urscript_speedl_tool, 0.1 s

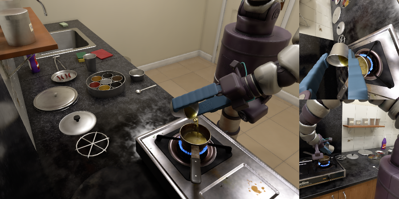R 127 428 521, -74 64 21, 66 64 39, 73. Camera 1485, 0 59 81, 100 0 0

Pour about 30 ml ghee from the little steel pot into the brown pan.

speedl(in_tool([0.001, 0.000, 0.001, 0.00, 0.00, 0.00]), a=5)
rq_move(116)
